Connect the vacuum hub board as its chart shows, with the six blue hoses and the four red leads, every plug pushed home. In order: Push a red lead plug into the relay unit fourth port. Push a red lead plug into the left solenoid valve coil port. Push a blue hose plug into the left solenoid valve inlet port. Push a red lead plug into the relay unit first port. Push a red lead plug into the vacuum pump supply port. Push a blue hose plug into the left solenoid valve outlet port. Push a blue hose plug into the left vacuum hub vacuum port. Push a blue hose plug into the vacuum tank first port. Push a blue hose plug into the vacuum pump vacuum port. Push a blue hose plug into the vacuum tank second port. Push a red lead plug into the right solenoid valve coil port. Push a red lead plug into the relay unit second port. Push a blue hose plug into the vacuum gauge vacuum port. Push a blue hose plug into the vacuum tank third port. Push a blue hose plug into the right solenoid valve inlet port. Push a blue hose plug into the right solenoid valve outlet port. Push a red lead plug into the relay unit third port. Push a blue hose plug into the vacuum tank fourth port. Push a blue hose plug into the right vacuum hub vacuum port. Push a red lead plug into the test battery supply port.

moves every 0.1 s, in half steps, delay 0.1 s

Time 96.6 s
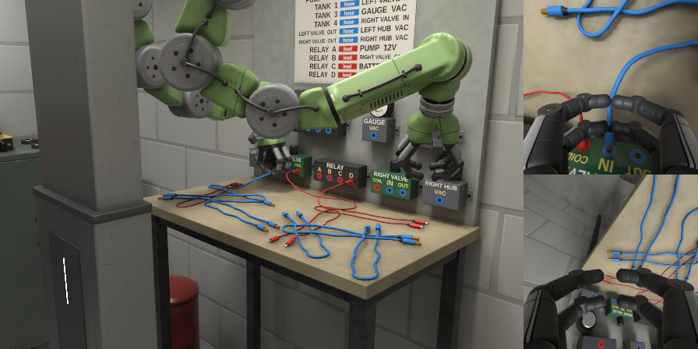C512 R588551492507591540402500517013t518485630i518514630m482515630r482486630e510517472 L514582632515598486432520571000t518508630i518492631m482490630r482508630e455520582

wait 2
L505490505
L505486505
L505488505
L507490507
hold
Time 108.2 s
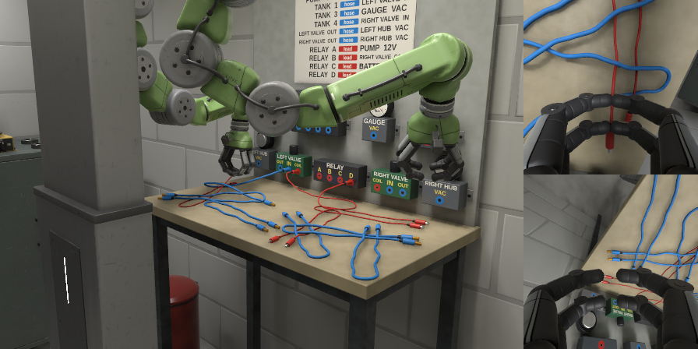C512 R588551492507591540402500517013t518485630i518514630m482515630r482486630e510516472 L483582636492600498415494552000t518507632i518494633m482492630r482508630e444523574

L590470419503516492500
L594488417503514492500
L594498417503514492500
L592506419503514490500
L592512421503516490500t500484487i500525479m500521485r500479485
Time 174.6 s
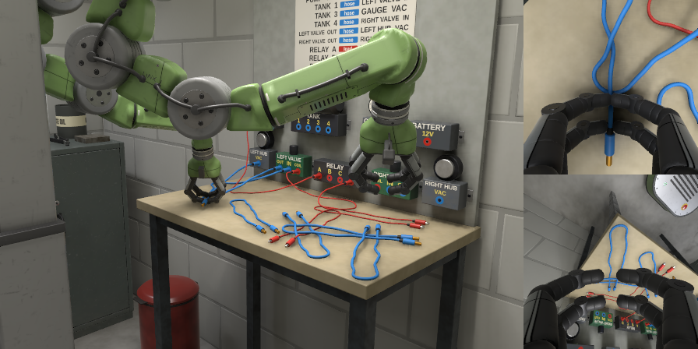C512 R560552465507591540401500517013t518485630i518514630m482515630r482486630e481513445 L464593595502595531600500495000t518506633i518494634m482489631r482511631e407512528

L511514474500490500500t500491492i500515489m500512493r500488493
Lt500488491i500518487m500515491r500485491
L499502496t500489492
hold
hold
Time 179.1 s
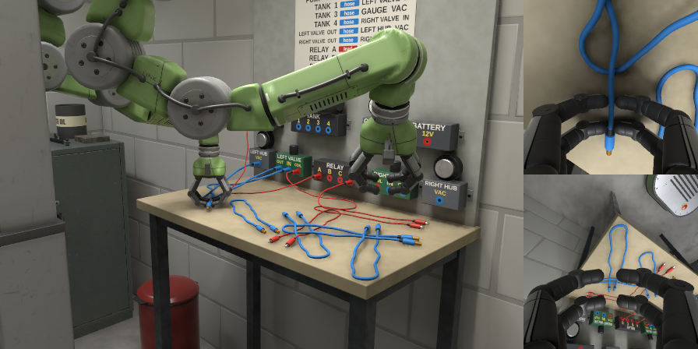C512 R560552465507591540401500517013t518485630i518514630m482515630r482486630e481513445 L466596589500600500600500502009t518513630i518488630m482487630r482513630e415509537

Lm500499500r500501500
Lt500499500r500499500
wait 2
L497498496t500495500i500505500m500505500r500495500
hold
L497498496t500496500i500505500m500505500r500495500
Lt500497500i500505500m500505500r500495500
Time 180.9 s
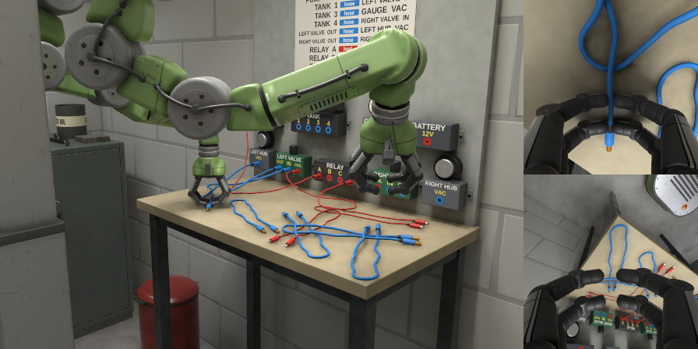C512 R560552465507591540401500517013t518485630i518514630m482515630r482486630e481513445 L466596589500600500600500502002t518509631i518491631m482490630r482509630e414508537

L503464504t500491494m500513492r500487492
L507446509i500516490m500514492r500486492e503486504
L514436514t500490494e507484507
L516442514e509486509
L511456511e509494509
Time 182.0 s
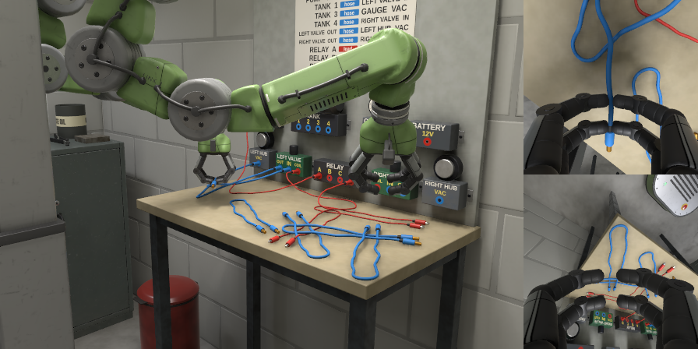C512 R560552465507591540401500517013t518485630i518514630m482515630r482486630e481514445 L470580592500600500600500502002t518509631i518491631m482490630r482509630e416505538

B506500500
B517500500
B530500500
B540500500
B547500500
B551500500
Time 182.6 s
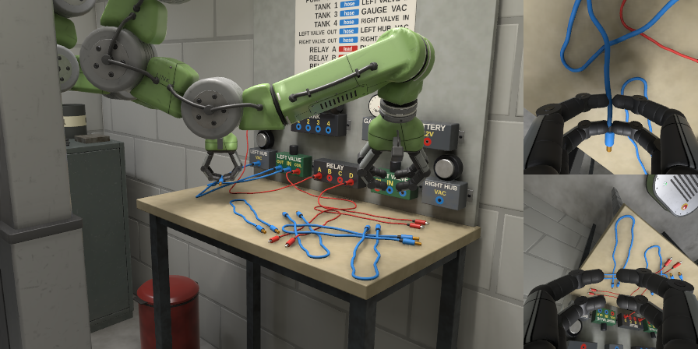C512 R567551471507591541401500517013t518485630i518514630m482515630r482486630e489514452 L476579599501600501600499502002t518509631i518491631m482490630r482509630e423505546

B551500500
B547500500
B540500500
B531500500
B519500500
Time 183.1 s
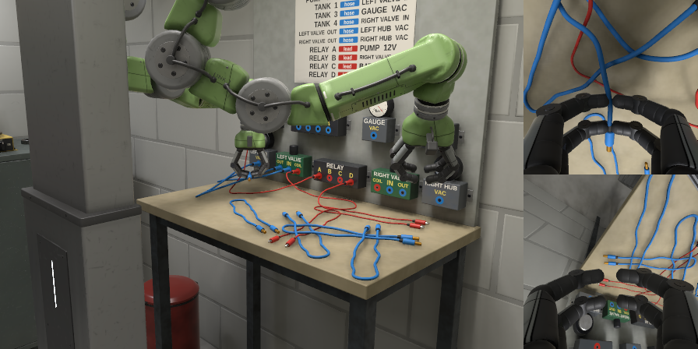C512 R586552490507591540401500517013t518485630i518514630m482515630r482486630e506514470 L495581617500600500600500502002t518509631i518491631m482490630r482509630e441505563

hold
hold
hold
hold
hold
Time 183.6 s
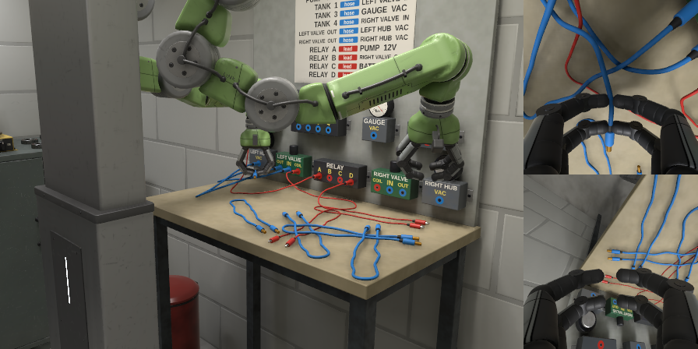C512 R588551492507591540401500517013t518485630i518514630m482515630r482486630e509514473 L498580620500600500600500502002t518509631i518491631m482490630r482509630e444505566

hold
hold
hold
hold
hold
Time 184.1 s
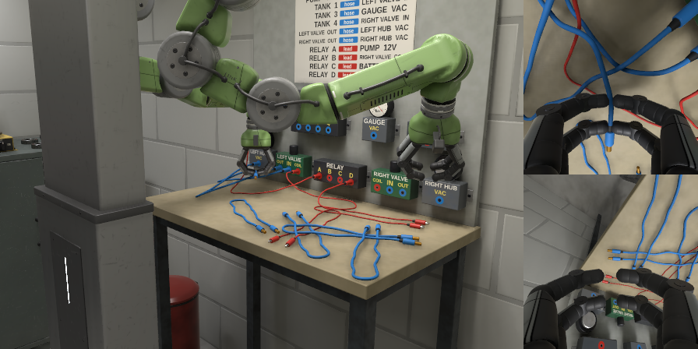C512 R589552493507591540401500517013t518485630i518514630m482515630r482486630e510514473 L499580621500600500600500502002t518509631i518491631m482490630r482509630e444505566

hold
hold
hold
hold
hold
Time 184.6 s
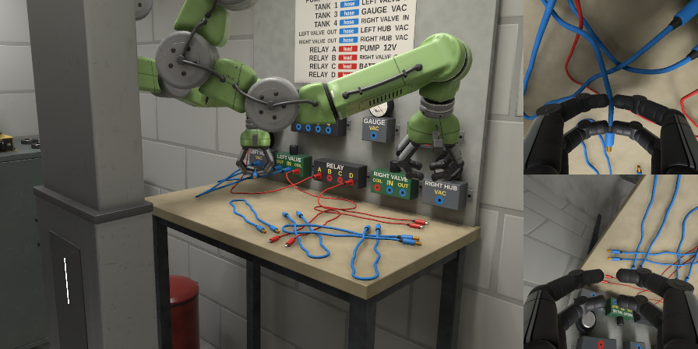C512 R589552493507591540401500517013t518485630i518514630m482515630r482486630e510514473 L498580620500600500600500502002t518509631i518491631m482490630r482509630e444505566

hold
hold
hold
hold
hold
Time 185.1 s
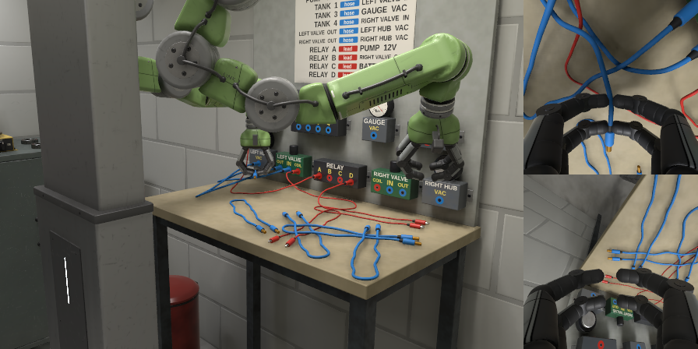C512 R589552493507591540401500517013t518485630i518514630m482515630r482486630e510514473 L498580620500600500600500502002t518509631i518491631m482490630r482509630e444505566

L504492499500518500500
L508486499500540500500
L514478498500560500500
L518472498498572500500
L520470497498578500500t500490493i500517489m500515491r500485491
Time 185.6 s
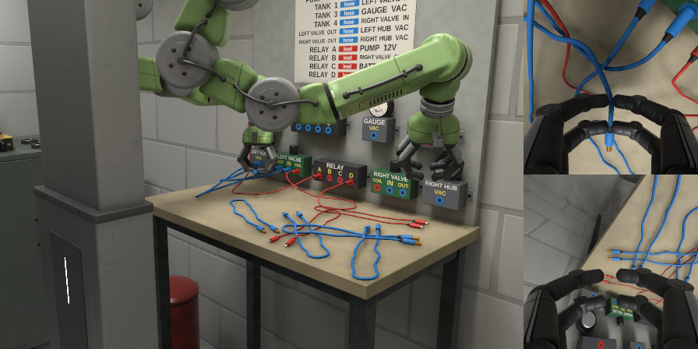C512 R589552493507591540401500517013t518485630i518514630m482515630r482486630e510514473 L501577620500600500596500471002t518509631i518491631m482490630r482509630e445505567

L517472494498580500500t500488492i500520487m500517489r500482489
L517470492500580500500t500486490i500522485m500519487r500480487
L517470492500580500500t500485489i500524483m500521485r500478485
L517470492498582500500
L517472490498582500500
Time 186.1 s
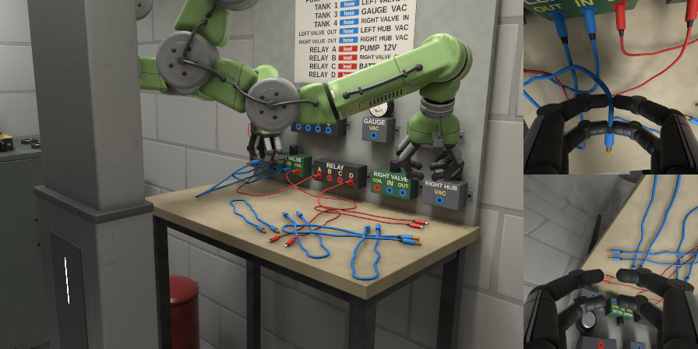C512 R589552493507591540401500517013t518485630i518514630m482515630r482486630e510514473 L506570619499600500553500415001t518509630i518491631m482491630r482508630e448503568

L515472490500580500500
Re502498500 L513472488500580500500t501486490i500523484m500521486r500480486e510506499
L511472489500582502500t501490493i500517489m500515491r500485491
L509472489500582502500t500492495i500513492m500511494r500489494
L507472491500580502500
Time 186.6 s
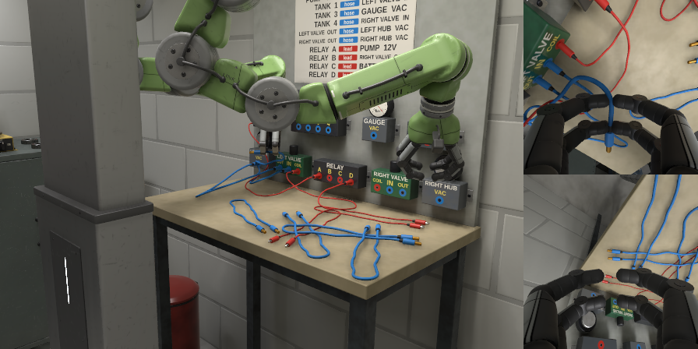C512 R589551493507591540401500517013t518485630i518514630m482515630r482486630e510514473 L510563616498600500483500401002t519509631i518491631m482491630r482509630e451504568

L507472491500580502500t500490494i500516490m500514492r500486492
L505474491500582500500t500489492i500518488m500516490r500484490
L503472492500582500500t500487491i500520486m500518488r500481488
L501474494500580500500t500486490i500522484m500520486r500479486
L499474496500580502500t500484489i500524482m500522484r500478484
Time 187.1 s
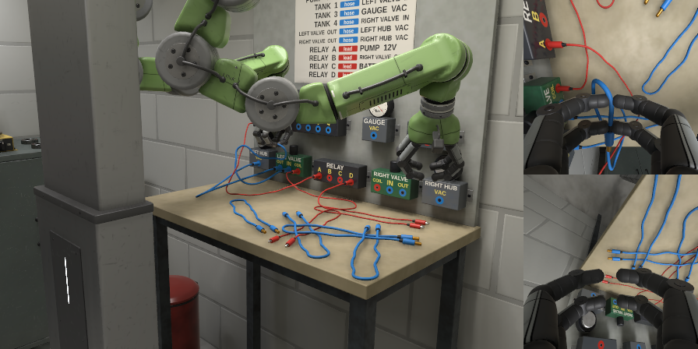C512 R589552493507591540401500517013t518485630i518514630m482515630r482486630e510513473 L512556614498600503422500438001t518509630i518491631m482490630r482509630e452504567

L497476496500580502500t500484488i500525481m500523483r500477483
L498474498500582500500
L498476500500580500500
L496476503500580500500
L494478503500580500500
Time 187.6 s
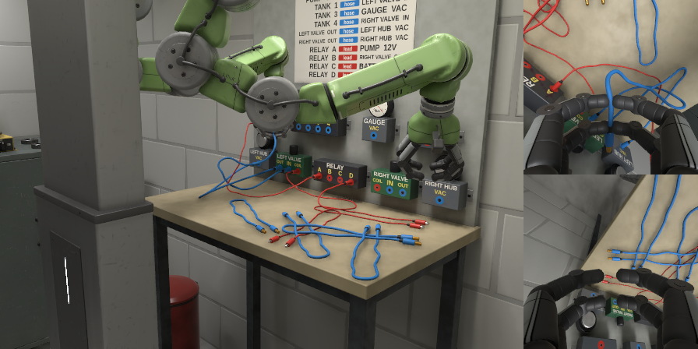C512 R589552493507591540401500517013t518485630i518514630m482515630r482486630e510513473 L512550614500600504400500505001t518508630i518491630m482491630r482508629e452504566

L495478507502580500500
L502482512502580500500
L511486519500574500500
L526494531500550500500
L535504538500526498500
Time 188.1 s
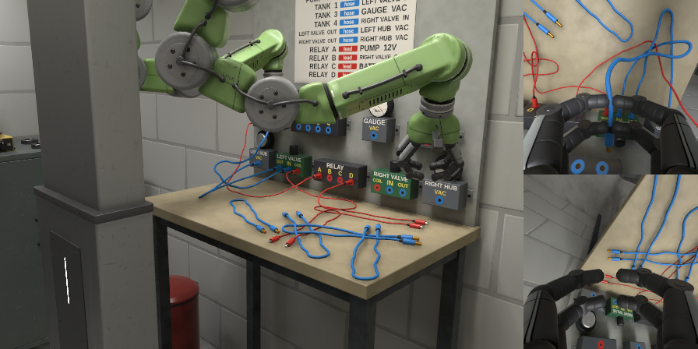C512 R589551493507591540401500517013t518485630i518514630m482515630r482486630e510513473 L513545617503600504426500567001t518508630i518491630m482491630r482508629e453505568

L526506527
hold
Lt500486490i500523484m500521486r500479486
Lt500489493i500518489m500516490r500484490
Lt500493496i500513493m500511494r500489494
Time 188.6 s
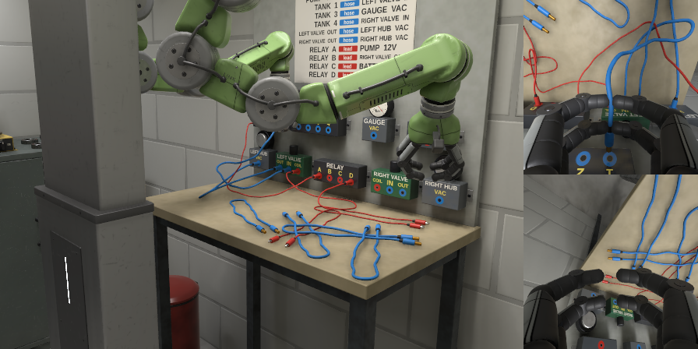C512 R589552493507591540401500517013t518485630i518514630m482515630r482486630e510513473 L518546622504600503430500572001t518508630i518491630m482491630r482508630e457504573

L498498500
hold
hold
hold
Re498488500 L501496504
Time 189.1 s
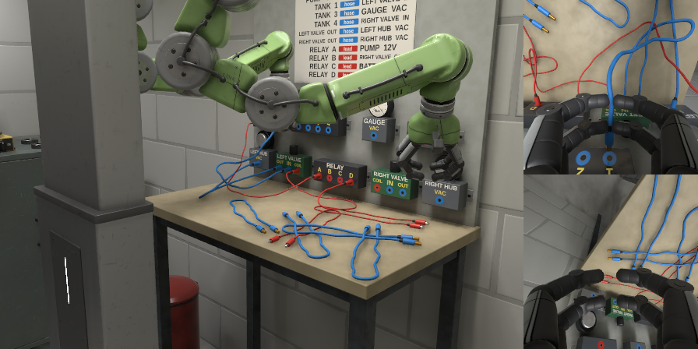C512 R589552493507591540401500517013t518485630i518514630m482515630r482486630e510513473 L518546622504600504430500572002t518509631i518491631m482490630r482509630e458504573

L503492508
L508494511
L508500511
L510498511
L509498509
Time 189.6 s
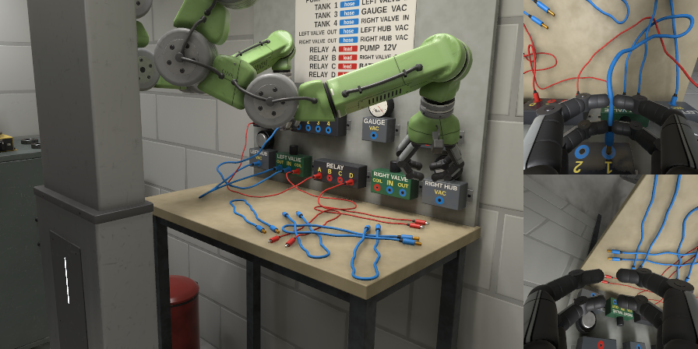C512 R589552493507591540401500517013t518485630i518514630m482515630r482486630e509512473 L520546624504600503430500571002t518509631i518491631m482490630r482509630e459503575

L509500509504500497500
L507500507505500495500
L504500503t500491494i500515491m500513492r500487492
Lt500489493i500517489m500515490r500485490
Lt500488492i500519487m500518489r500482489
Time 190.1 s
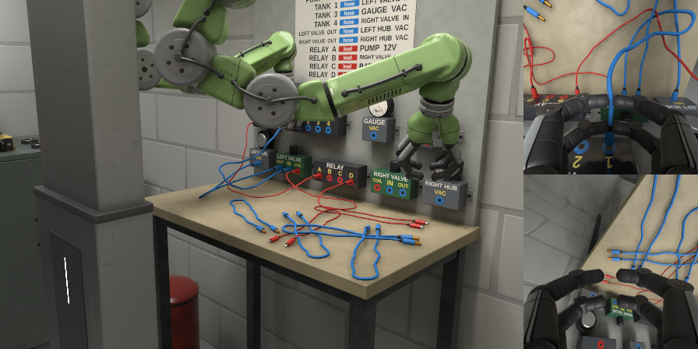C512 R588551493507591540401500517013t518485630i518514630m482515630r482486630e509512473 L521546626505600506430499571002t518509631i518491631m482490630r482509630e460503575

Lt500486491i500521485m500520487r500480487
Lt500485489i500523483m500522484r500478484
Lt500484488i500525481m500523483r500476483
Lm500523483
hold
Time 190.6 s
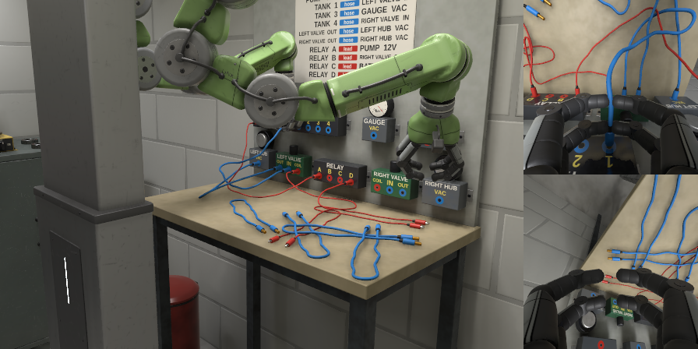C512 R589552493507591540401500517013t518485630i518514630m482515630r482486630e509512473 L522546626505600506430499571001t518508630i518491630m482491630r482509630e461503576

L500496500502500498500r500477483
L504496503503500496500
L509496507505500493500
L514494512
L518492516
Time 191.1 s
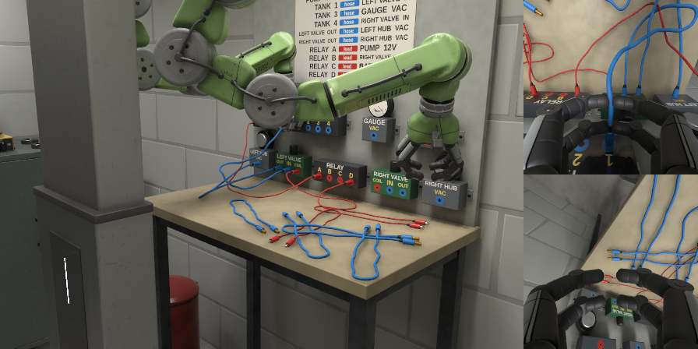C512 R588551493507591540401500517013t518485630i518514630m482515630r482486630e509512473 L522546627507599508430499571001t518508630i518491630m482491630r482509630e460504575

L523490519
L525490521
L525486521
hold
L516488514
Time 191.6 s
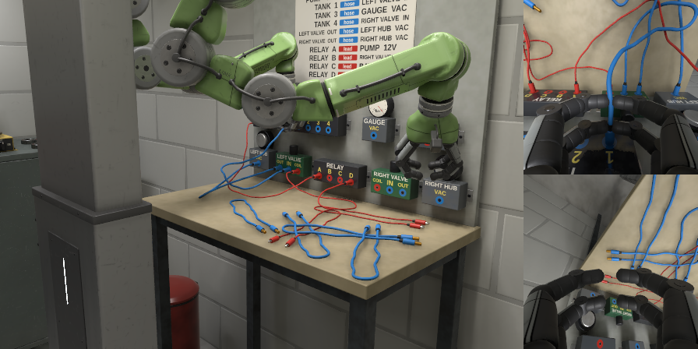C512 R587551492507591541401500517013t518485630i518514630m482515630r482486630e509512473 L524546628507599508430499572001t518508630i518491630m482491630r482509630e462503577

L507490507
L500494500500500498500
L496494497
L496494497
hold
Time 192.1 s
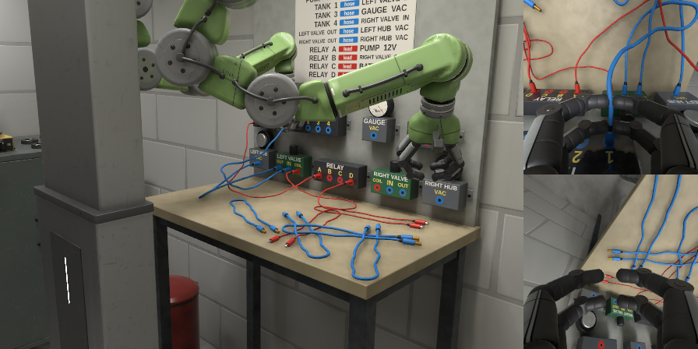C512 R589552493507591540401500517013t518485630i518514630m482515630r482486630e509512473 L523546628508599508430500572001t518508630i518491630m482491630r482509630e461504576

hold
Lt500485490i500524483m500522484r500478484
Lt500492494i500515490m500514490r500486490
L496492497t500502499i500501498m500501498r500499498
L493486495t500506500i500494500m500495500r500506500
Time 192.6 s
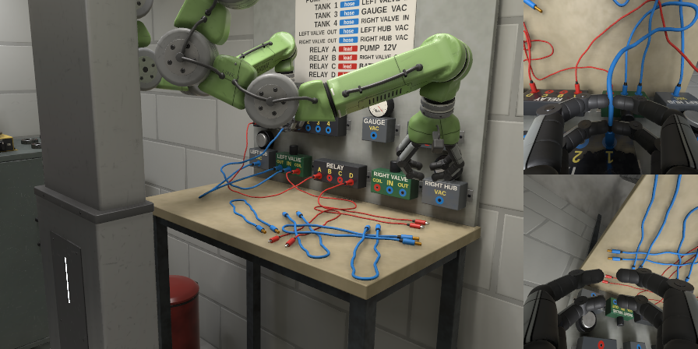C512 R589552493507591540401500517013t518485630i518514630m482515630r482486630e509512473 L523546628508599508430500572002t518509630i518491630m482491631r482509630e460504575

L484470486t500506501i500493500m500494500r500506500
L470456472500504500500t501505501i500493501r500506501
L456468443498522500500t500502500i500497500r500502500
L449494416496542501500t500499500
L455528401494564501500t500499500i500501500m500501500
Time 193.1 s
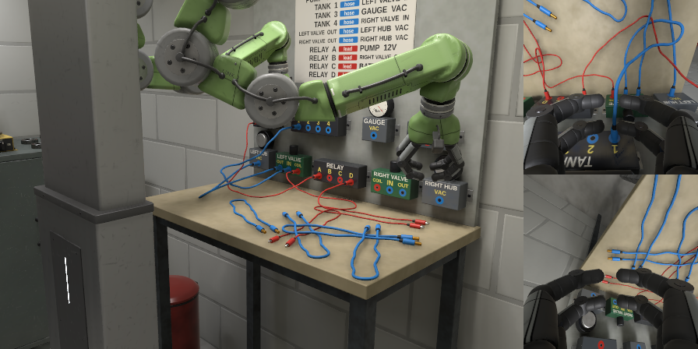C512 R589552493507591540401500517013t518485630i518514630m482515630r482486630e509512473 L517539619509599507438500578016t518516631i518484630m482485631r482515631e456503571

L466550398494576501500m500501500
L476562392492580503500
L479566388493578505500
L481564384493576505500
L480564382493574505500
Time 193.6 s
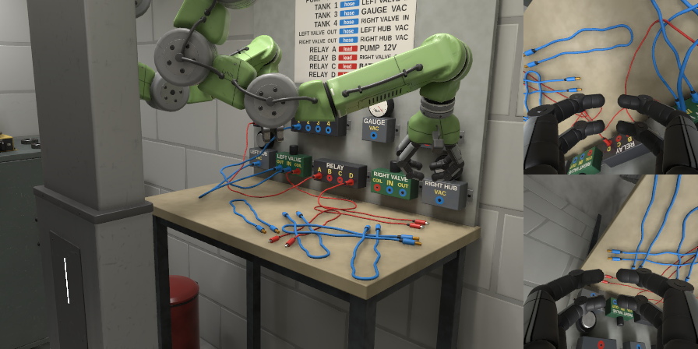C512 R589552493507591540401500517013t518485630i518514630m482515630r482486630e509512473 L511552592509600496498504600014t519515631i518485631m482485631r482515630e443513557

L480562382493572505500
L483564383493572505500
L485566387493574507500
L487568389495576507500
L490572394497578506500
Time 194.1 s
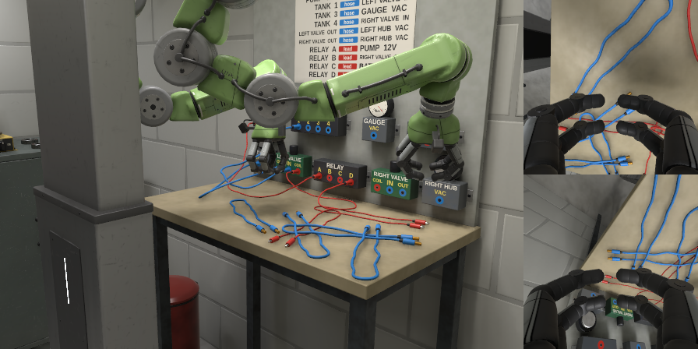C512 R589552493507591540401500517013t518485630i518514630m482515630r482486630e509512473 L508569561498599489559510580014t519515631i518485631m482485631r482515630e436521549

L493574404497576504500
L494570426496560503500
L496558452498540502500
L497534478500520500500
hold
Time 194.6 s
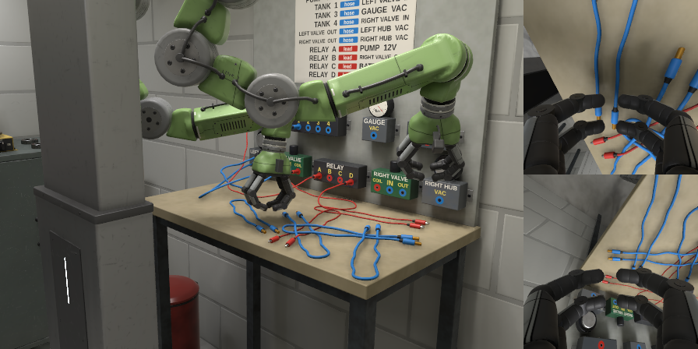C512 R589552493507591540401500517013t518485630i518514630m482515630r482486630e509512473 L507586542488599491591515539014t519515631i518485631m482485631r482515630e437528545

hold
hold
hold
hold
L500522498497498492500t500501500i500499500m500499500r500501500
L501544496496498484500
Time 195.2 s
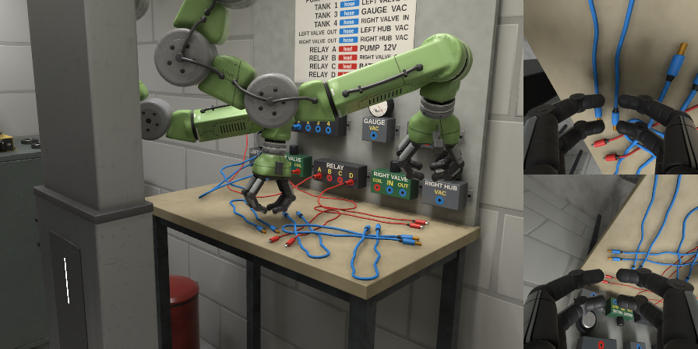C512 R589552493507591540401500517013t518485630i518514630m482515630r482486630e509512473 L507587542489599491591514538014t519515631i518485631m482485631r482515630e437528545

L500548498498498486500
L498536500
L498520500
hold
hold
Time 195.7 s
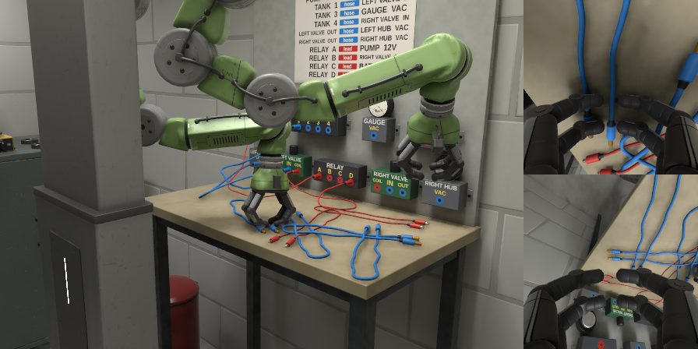C512 R589552493507591540401500517013t518485630i518514630m482515630r482486630e509512473 L508596542497599489592507539016t519516631i518484631m482485630r482516630e433532545

Lm500498501
hold
Lt500497500i500503500m500501501r500498500
L494504501t500495500i500505500m500503501r500495500
L494506501500500498500t500495500i500505500m500503501
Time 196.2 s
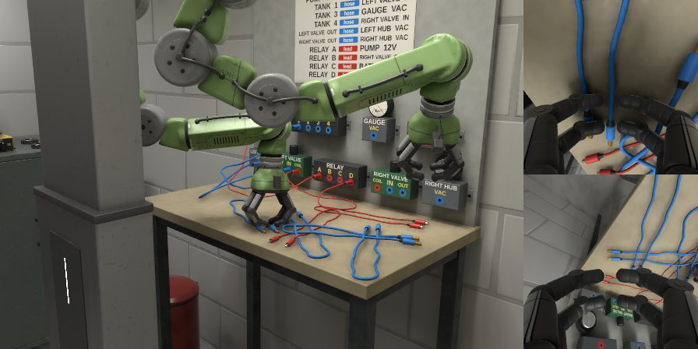C512 R589552493507591540401500517013t518485630i518514630m482515630r482486630e509512473 L508596542497599489592507539015t519515631i518485631m482486629r482516630e433532545

L494506503500500500500t500496500i500505500m500503501r500495500
Lt500496500i500505500m500503501r500495500
Li500505500m500498502r500500499
L494506501t500496500i500505500m500498501r500500499
Lt500495499i500506499
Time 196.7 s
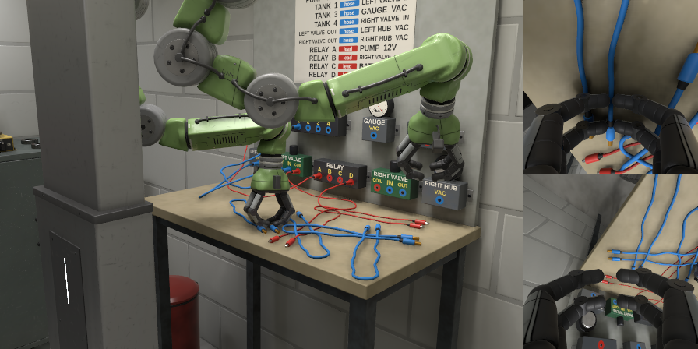C512 R589552493507591540401500517013t518485630i518514630m482515630r482486630e509512473 L508596542497599489592508539002t519509631i518491631m482489630r482512632e433532545

Lt500495499i500502499
Lt500496497i500507496m500504499r500494498
Lt500490492i500517488m500513493r500485491
Lt500485487i500525480m500521486r500478484
Lt500483487i500527479m500523485r500476482
